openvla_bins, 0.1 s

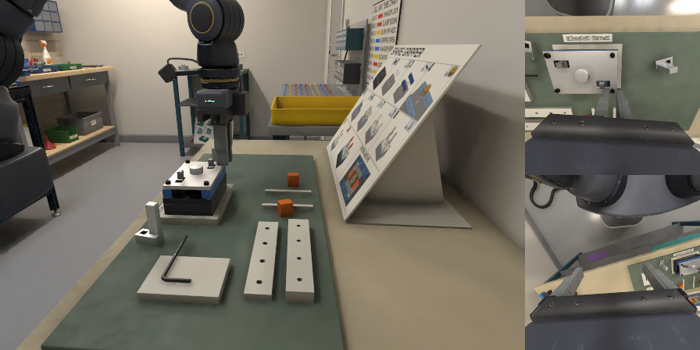R -373 -123 181, 1 93 36, 31 -34 89, 110. L -68 -33 600, 1 93 36, 18 -35 92, 13. Base. Camera 266, -1 -93 -36

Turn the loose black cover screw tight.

128 128 128 128 128 128 255 128 128 129 128 86 112 30 128 128 128
